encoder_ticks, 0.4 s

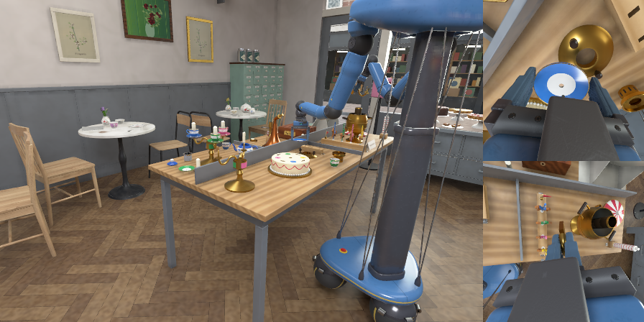R joints -10 35 105 0 -108 -46, 661 -113 442, 52 9 -85, 72 -58 38, 11. L joints 15 17 78 0 -99 -28, 511 330 120, -6 -1 -100, -22 -97 2, 92. Torso joints 785. Base. Camera -1256 945 555, 94 -11 -31, -12 -99 1
1934,2447,3240,2046,820,1523,11,2214,2239,2939,2043,927,1734,92,785,0,0,2048

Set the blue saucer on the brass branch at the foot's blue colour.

1933,2447,3240,2044,819,1522,0,2386,2261,2955,2043,888,1789,88,785,0,0,2048
